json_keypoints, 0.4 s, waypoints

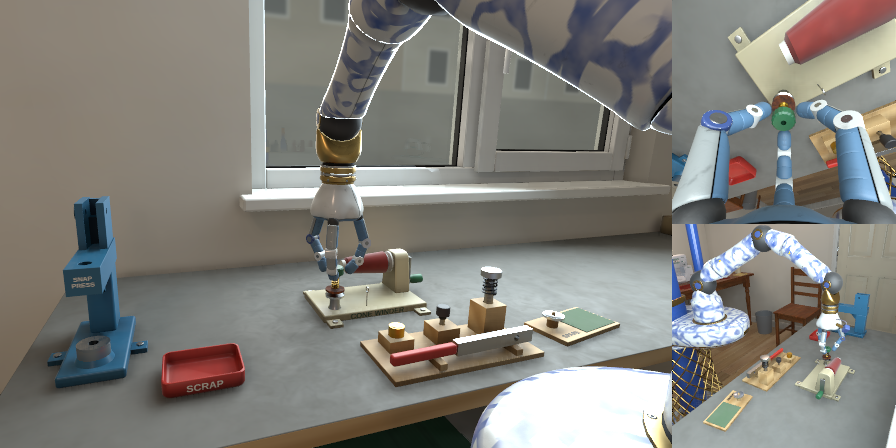R 626 -78 89, 0 -1 -100, -97 -24 0, 35, tips 0 -25 146, 22 12 146, -22 13 146. Base. Camera 58 356 325, 78 -59 -22, -60 -80 3
{"arm": {"points": [625.2, -77.5, 208.9, 652.2, -71.7, 89.0, 599.0, -84.8, 88.9], "thumb": [0.0, -25.4, 146.4], "index": [21.9, 12.5, 146.1], "middle": [-21.9, 13.2, 146.1]}, "base": [0.0, 0.0, 0.000]}

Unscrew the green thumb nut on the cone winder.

{"arm": {"points": [625.6, -77.6, 209.5, 646.4, -84.7, 89.5, 605.1, -71.9, 89.4], "thumb": [0.0, -17.8, 146.4], "index": [17.0, 9.4, 146.1], "middle": [-17.1, 9.9, 146.2]}, "base": [-0.1, -0.2, 0.000]}
